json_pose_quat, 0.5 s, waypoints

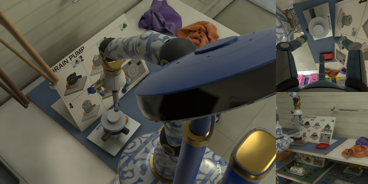R 365 -34 228, 0 -1 -100, 78 -62 0, 76, tips 0 -52 147, 38 22 147, -38 21 147. Base. Camera -218 530 1355, 38 -46 -80, -75 -66 2
{"arm": {"position": [0.365, -0.034, 0.228], "rotation": [0.004, 0.901, 0.434, -0.003], "gripper": 0.076, "thumb": [0.000, -0.052, 0.147], "index": [0.038, 0.022, 0.147], "middle": [-0.038, 0.021, 0.147]}, "base": [0.000, 0.000, 0.000]}

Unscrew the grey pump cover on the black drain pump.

{"arm": {"position": [0.356, -0.018, 0.196], "rotation": [0.003, 0.998, -0.065, -0.001], "gripper": 0.058, "thumb": [0.000, -0.042, 0.146], "index": [0.033, 0.020, 0.147], "middle": [-0.034, 0.020, 0.147]}, "base": [0.000, 0.000, -0.001]}
